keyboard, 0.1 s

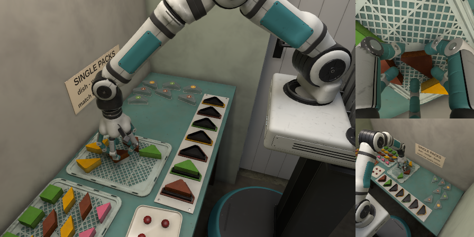R -199 601 590, 1 100 0, -92 1 38, 59, tips 0 -38 147, 36 -12 146, 22 30 147, -22 31 146, -36 -11 146. Base. Camera 662, 0 62 78, 100 0 0

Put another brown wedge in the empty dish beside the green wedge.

> a4 f3 w1
